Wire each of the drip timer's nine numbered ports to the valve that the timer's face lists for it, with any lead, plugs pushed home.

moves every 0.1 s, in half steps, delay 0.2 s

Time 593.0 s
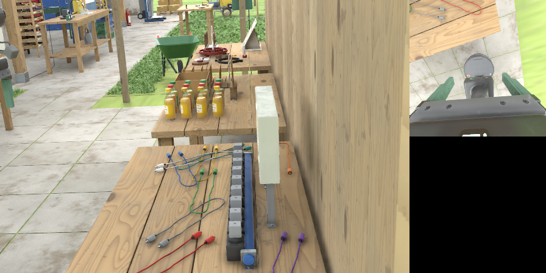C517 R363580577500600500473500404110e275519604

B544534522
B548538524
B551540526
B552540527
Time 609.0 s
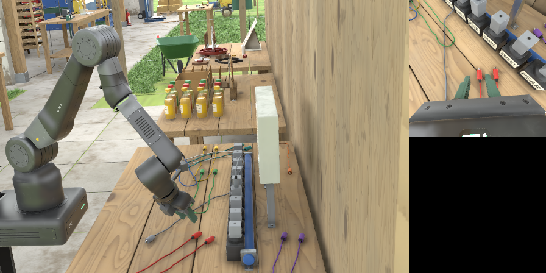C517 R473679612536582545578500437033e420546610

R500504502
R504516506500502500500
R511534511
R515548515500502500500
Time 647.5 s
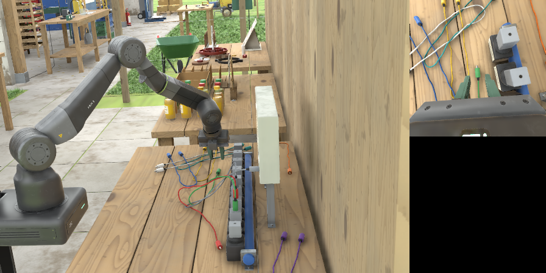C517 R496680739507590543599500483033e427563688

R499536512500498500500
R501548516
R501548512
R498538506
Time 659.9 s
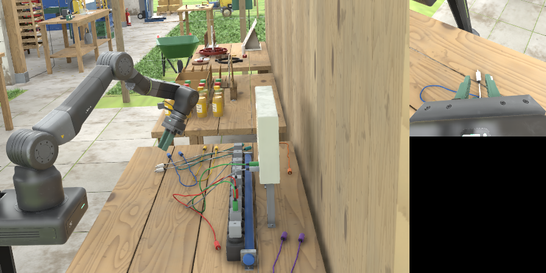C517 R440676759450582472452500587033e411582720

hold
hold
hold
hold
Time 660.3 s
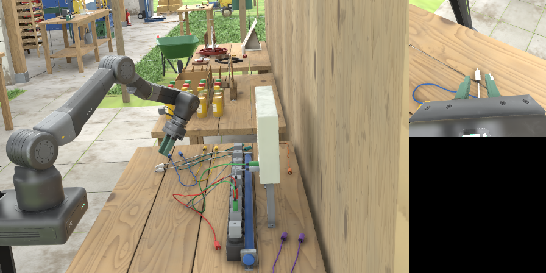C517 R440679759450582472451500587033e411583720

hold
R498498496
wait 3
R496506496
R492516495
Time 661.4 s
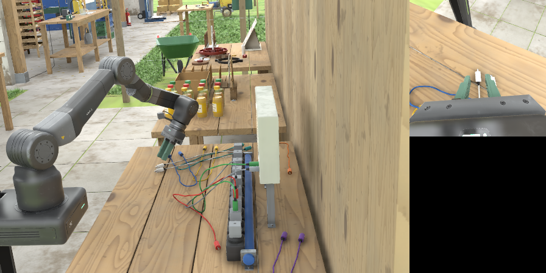C517 R437687757450582472451500587033e411585721

R494530496
R496524498
R498516500
R500508498
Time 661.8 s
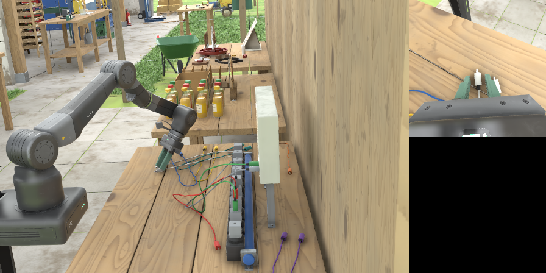C517 R436694756450582472451500587033e411589723

R498502498
R498500498
R498498498502500500467
hold
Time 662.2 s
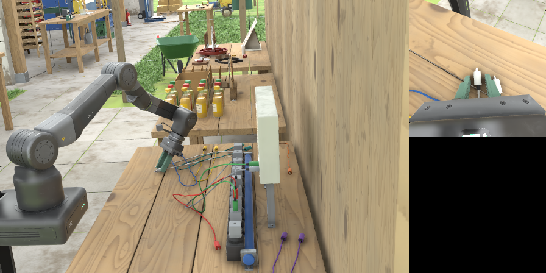C517 R436696756450582472451500587033e412590723

R498498498500500500500
hold
hold
hold
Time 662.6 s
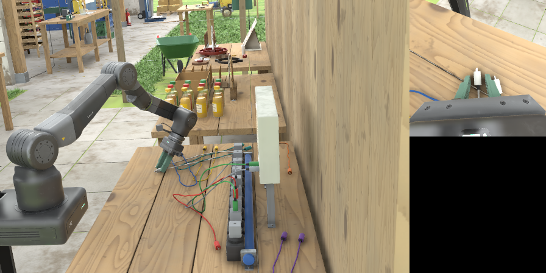C517 R436696756450582472451500587016e412590723

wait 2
R500490498
R500478498
R498452498
R498428498500502498500
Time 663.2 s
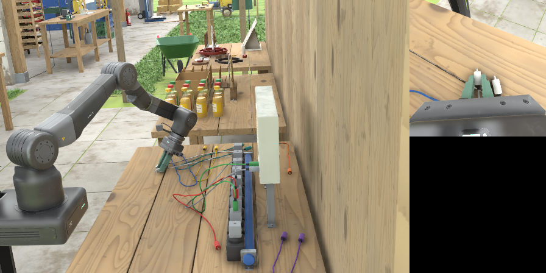C517 R436694756450582472451500587015e411588722

R502416496498504494500
R509418487495508488500
R526434470492518476500
R545454449490526467500
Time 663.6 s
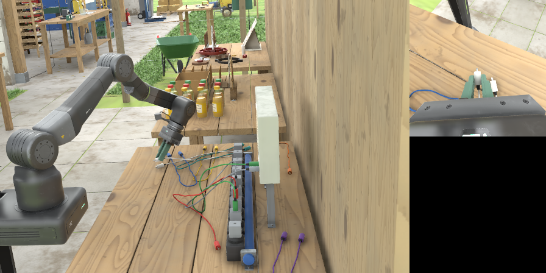C517 R437680756452583472453502588015e408576718

R565470427487530459500
R578478414487534455500
R582478408485536453500
R584476406485536451500
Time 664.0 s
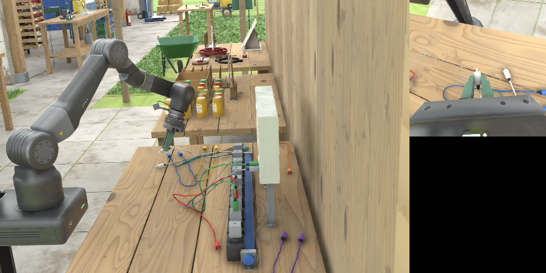C517 R448671743469591473475519595015e408563708

R586476404485534451500
R586474402485534451500
R584474402485536453500
R584472404485536453500
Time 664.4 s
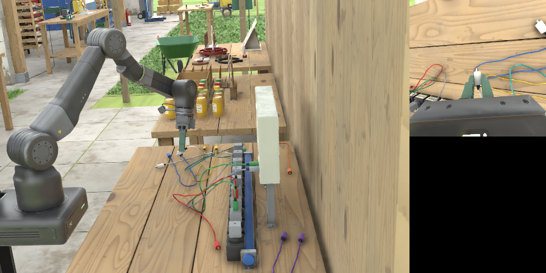C517 R467666723495595468510532594015e409555698

R584472402483536451500
R584472402483536451500
R583472400485534451500
R581470400485534451500
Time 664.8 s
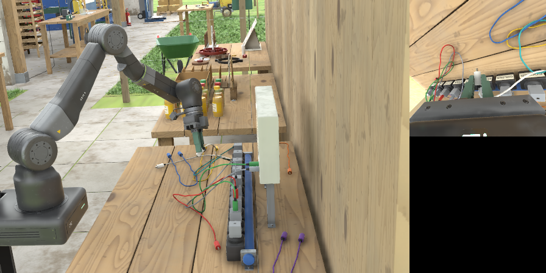C517 R485660702517588456547533582015e413552691

R580470402485536451500
R574472409485536453500
R561478424485534455500
R542488443487530459500
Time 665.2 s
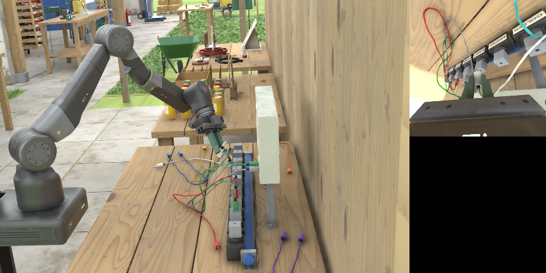C517 R503654681532573440576518563015e421555685

R522514466490520471500
R509538485493512482500
R502542494495506492500
R498530496500502496500
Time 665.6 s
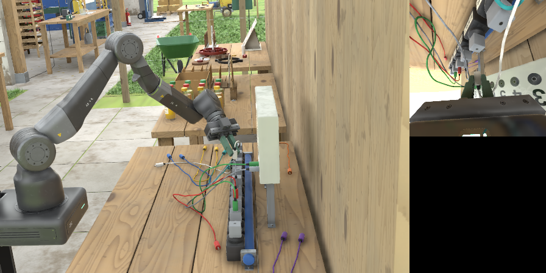C517 R511655671536559428589502546015e428562685

R496514496
hold
hold
hold
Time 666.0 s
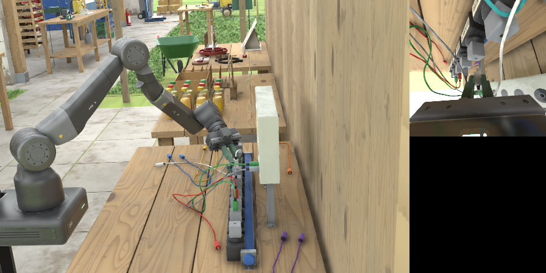C517 R512660670537557427590499544015e429565686

R498502500
R498508500
R498516500
R498520500
R498520500
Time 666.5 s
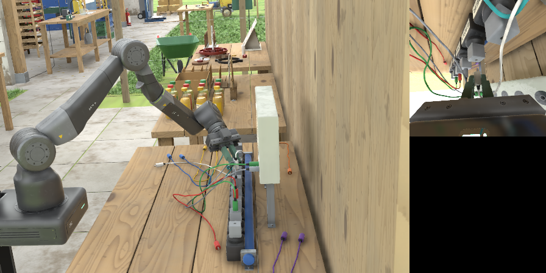C517 R512662671537557427590500544015e430566686

R498518500
R498518498
R498518498
R498520498
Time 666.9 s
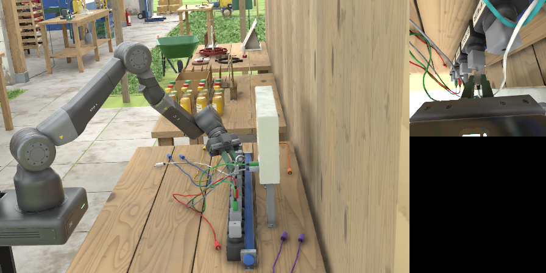C517 R512666671537557427590500544015e432569687

R498522498
R498524498
R498522498
hold
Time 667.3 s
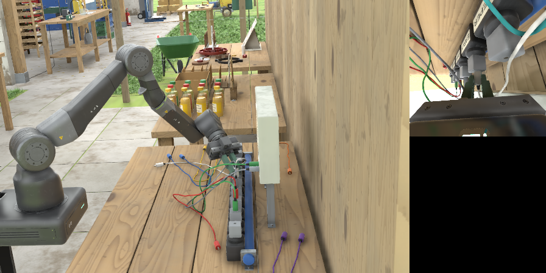C517 R512669671537556426590499544015e433571688

hold
R498508498504500504500
R498498498
R498494498
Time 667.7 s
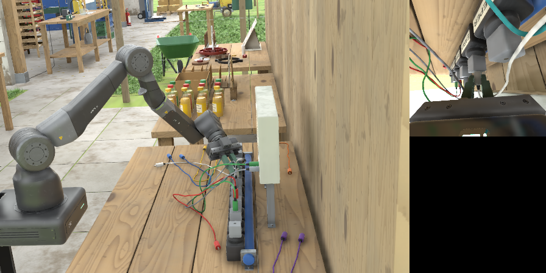C517 R512669671537556426590499544015e433571688

hold
hold
R498494500500500500513
hold
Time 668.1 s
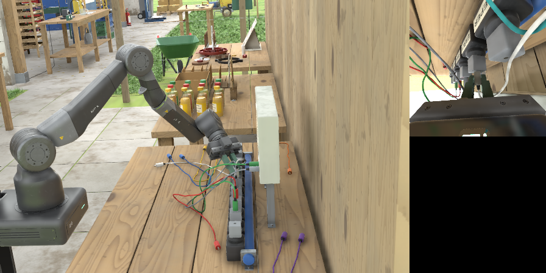C517 R512669671536558427590500544015e432570688

hold
hold
hold
hold
hold
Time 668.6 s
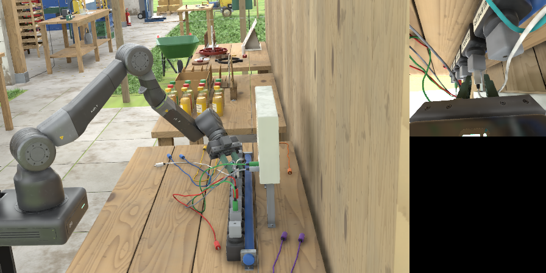C517 R512668671536557427590500544028e432570688

hold
R493492509
R485480521
R477464540502502498500
R469452548504506494500
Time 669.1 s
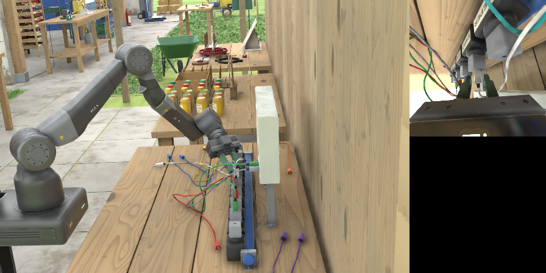C517 R510666673536557427590500544028e431569689

R470450528509514487500
R474450496517524479500
R470440466524534468500
R463426450527544460500
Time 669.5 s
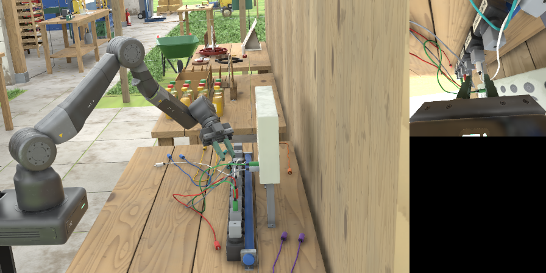C517 R505656679534559427593488534028e424561690

R458416441529548456500
R458416437529550456500
R455422435527552456500
R451438435527554456500
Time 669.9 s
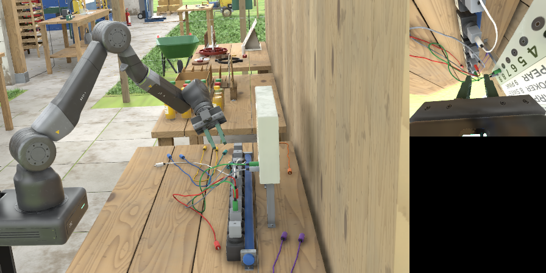C517 R496639667529565430589455496028e414546678

R443470432527556456500
R437500426525556456500
R431526425523556456500
R427540425523558456525
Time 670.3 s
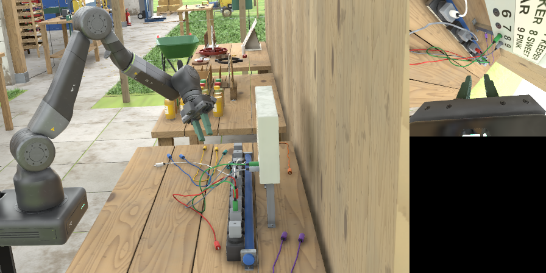C517 R485632653523570432559435453028e404535667

R425546425523558456500
R427548423523558456500
R439550424523560456500
R459550427521562458500
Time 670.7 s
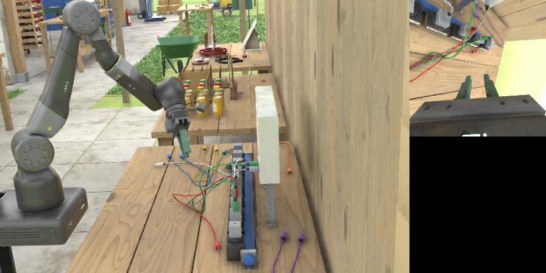C517 R469642636519575436510434426038e399530659

R493552428521562460500
R527554430521562458500
R554554432519564459500
R568554435517564461500
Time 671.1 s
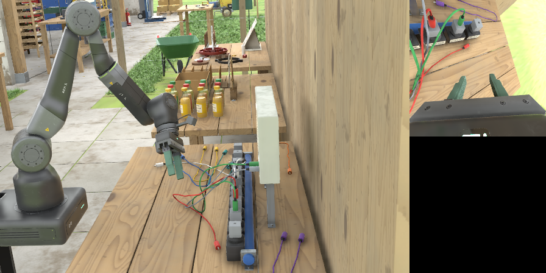C517 R467654620514580441455452425053e406533652

R572554437517564461500
R568550441515564461500
R555542452514560463500
R538536467512552469500
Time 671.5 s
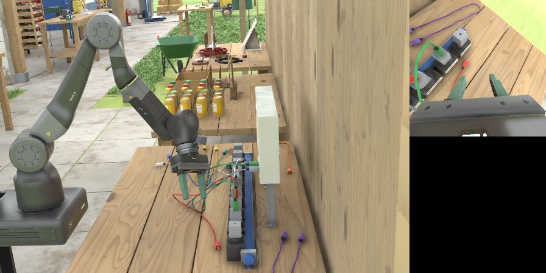C517 R482666607510584446414480454053e422543645

R521542483510538477500
R508550493505524486500
R500544500501512492500
R500530502
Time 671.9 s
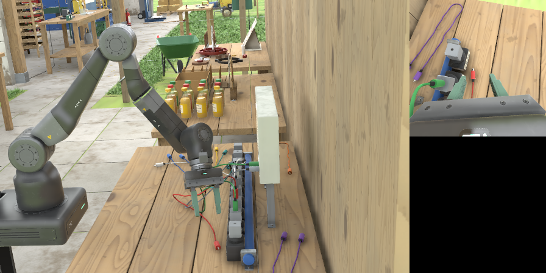C517 R488676602508586449402499481053e431551641

R498514500
hold
hold
hold
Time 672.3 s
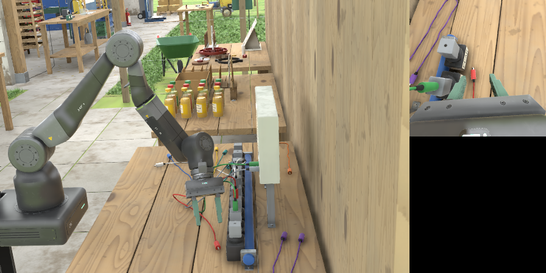C517 R488680602509586449401500483053e433554641

hold
hold
R498498502
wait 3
R500506496
R499518492
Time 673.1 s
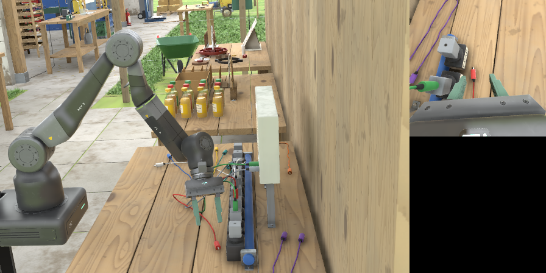C517 R488680602509586449401500483053e433553641

R501536486
R503548482
R503548484
R501540490
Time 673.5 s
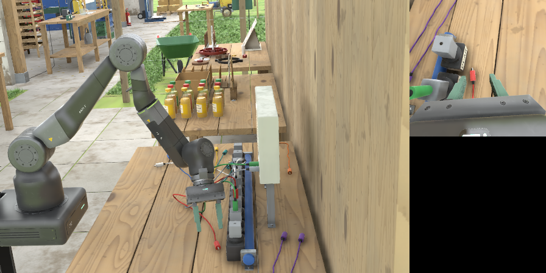C517 R488687599509586449401500483053e438559639

R498532496
R498524500
R498516500
R498508500
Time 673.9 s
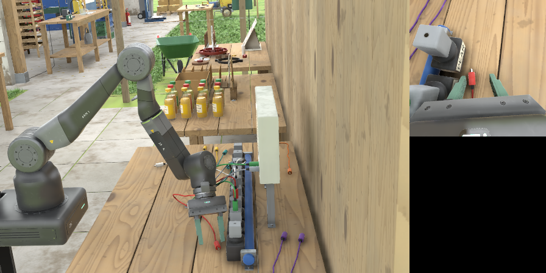C517 R489695598509586449401500483053e442564637

hold
R498500500
R498498500500498500460
R498498500500498500460
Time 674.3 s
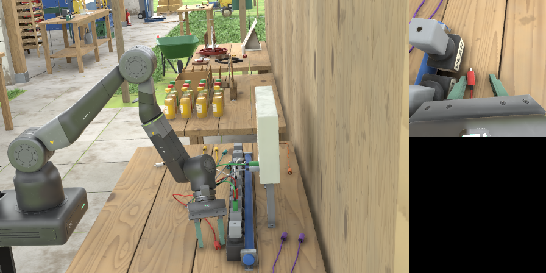C517 R489696598509586449401500483053e442565637

R498498500500500500460
R500500500500500500460
R498500500500500500470
hold
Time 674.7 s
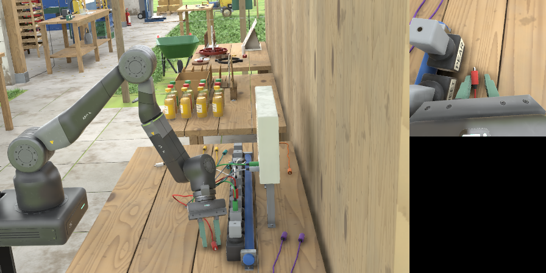C517 R489696598509586449402500482016e442565637

hold
hold
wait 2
R498492500
R498482500
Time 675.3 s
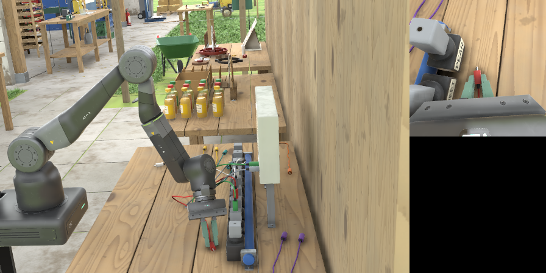C517 R489696598509586449402500482015e442565637

R500456500
R500432500
R496418502500498500500
R492414505500494500500
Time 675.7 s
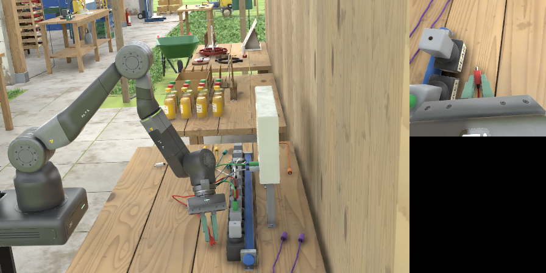C517 R489687598509586449402500482015e438559638

R477420518500484500500
R458430535500476500500
R443438552500470500500
R440442560500468500500
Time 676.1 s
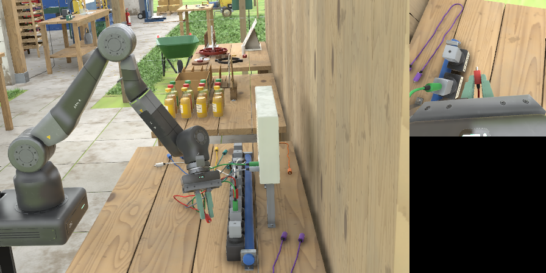C517 R484670602515586451404500471015e425545640

R456450565500466500500
R481454567500466502500
R499452578502466502500
R510448592502466500500
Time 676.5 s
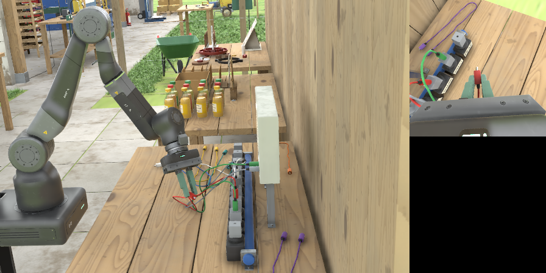C517 R475659616527586456415500448015e409534645

R515444599500466500500
R517442601500466500500
R521446601502466500500
R527452600502464500500
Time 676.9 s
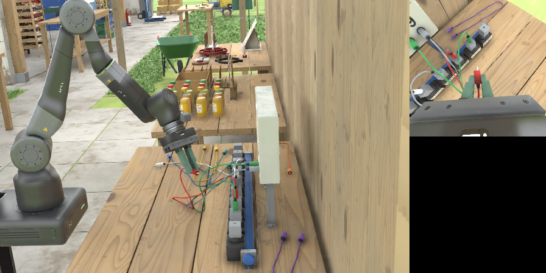C517 R478647637537586464431500428015e397528652

R543468595500464500500
R558484590500466500500
R572500587502466500500
R580508583502464500500
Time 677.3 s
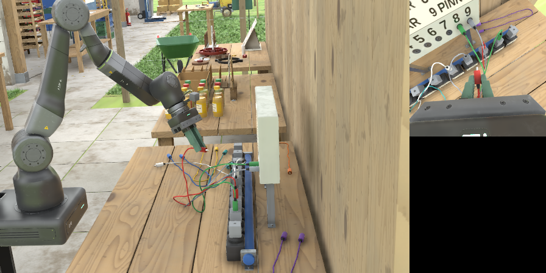C517 R487640658545586475452500412015e395528657

R581510577500466500500
R577510573500466498500
R562510556502468498500
R547512537502472500500
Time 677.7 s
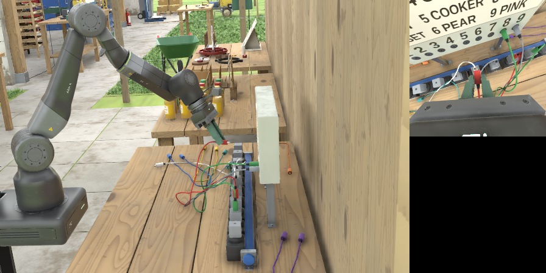C517 R505642676549586488477500403015e406535665

R541524517500482500500
R540534503500490500500
R530530498
R518518497502498498500
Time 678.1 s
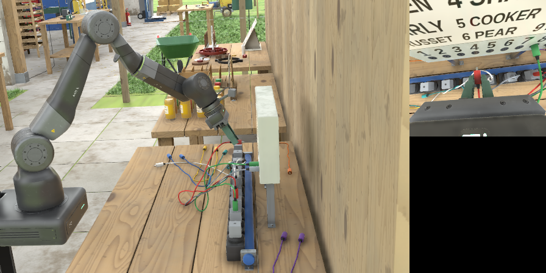C517 R515648681550586495491500400015e415542667

R506506498
R500500496
hold
R498498498
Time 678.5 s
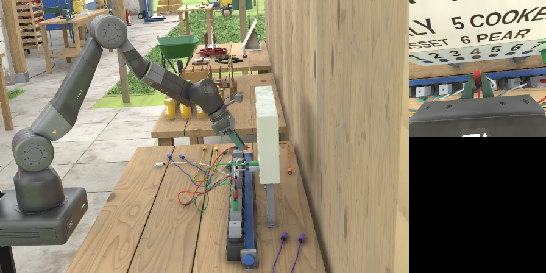C517 R518650681551586497492501400015e417544668

hold
R502498498
R508498497
R516498497
R520498497498498500500
R520498497
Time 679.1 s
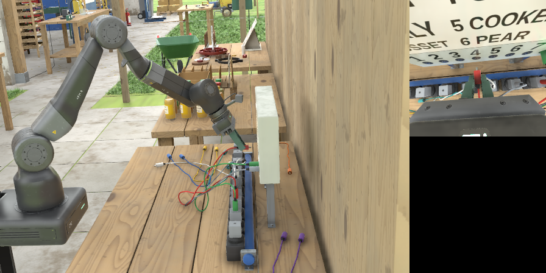C517 R520650681551586497492501400015e418545668

R518498497500500500500
R516496497
R516498497
R520496497
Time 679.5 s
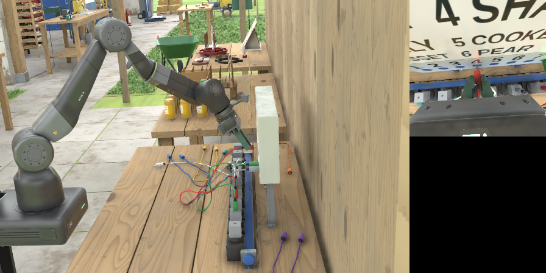C517 R524650680551586496493500400015e421547668

R524498498
R526498498
R526498498
R524500498
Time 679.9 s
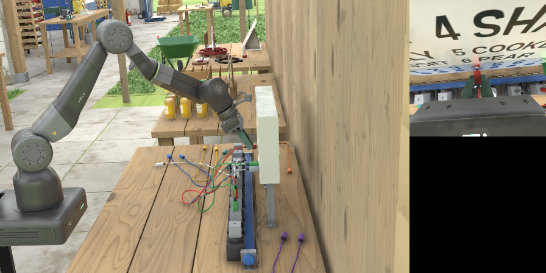C517 R525650680549587496493499400015e423549668

hold
hold
R506498500
R496498498
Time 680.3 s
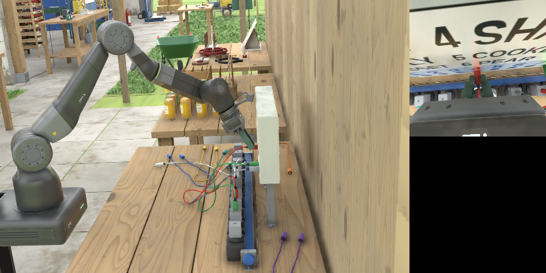C517 R526650680549587496493500400015e423549668

R494498498
hold
hold
hold
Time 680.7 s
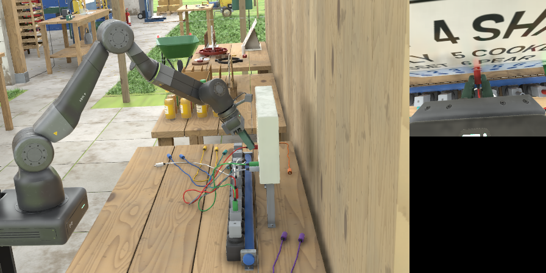C517 R526650680551586496493500400015e422548668

R496498498500500500513
hold
hold
hold
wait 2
